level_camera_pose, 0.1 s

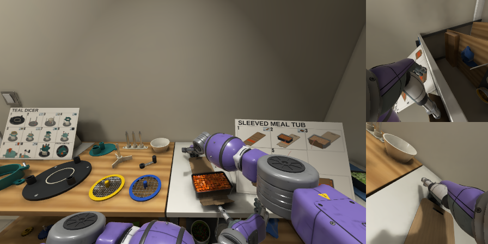R 59 442 565, -1 100 7, -10 -7 99, 0, tips 65 96 80, 23 81 105, 5 83 110, -13 79 106. L 184 409 280, 7 34 94, -100 7 5, 96, tips 15 12 123, 21 -106 124, 4 -106 125, -13 -107 122. Base. Camera 1318, 0 34 94, 100 0 0
R515610391499600507490493599000t500500500i500500500m500500500r500500500 L546602320507534594400507505096t500500500i500500500m500500500r500500500 B500500500

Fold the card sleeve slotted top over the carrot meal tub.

R515611391499600506490494599000m500502502 Lt501500500
